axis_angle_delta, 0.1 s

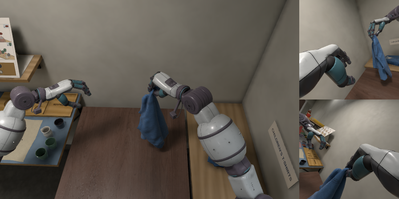R 757 -320 480, 50 35 -79, 65 46 61, 0, tips 21 43 154, 29 63 155, 7 59 153. L 806 13 405, 12 -56 -82, -58 64 -51, 52, tips 21 -21 153, 31 -95 156, 6 -91 155. Base. Camera 55 -253 1218, 66 -5 -75, -10 -100 -2

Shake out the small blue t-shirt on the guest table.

right position: 0.0 1.3 1.9; rotation: 0.51 -0.86 0.00 1.5; thumb: 0.5 3.5 -1.4; index: -0.1 -2.5 -1.1; middle: 0.0 -0.8 -0.5
left position: -0.5 -0.1 -2.2; rotation: -0.33 0.93 0.18 8.3; gripper: 5.7; thumb: 0.0 0.1 0.0; index: 0.0 -0.2 -0.1; middle: 0.0 -0.4 0.0
